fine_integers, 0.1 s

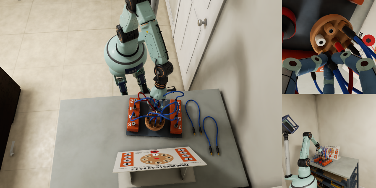R 492 -66 163, 28 -28 -92, 70 -59 40, 8, tips 0 -11 145, 12 6 146, -9 5 144. Base. Camera 906 -359 1213, -44 21 -87, 44 90 0
49155,-6635,16335,24967,11566,2031,770,0,-1119,14500,1208,649,14566,-938,503,14394,0,0,0

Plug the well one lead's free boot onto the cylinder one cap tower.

49028,-6013,15666,24782,11420,2465,2883,0,1551,12669,-2284,-1264,11469,2160,-1247,11645,14,-22,0
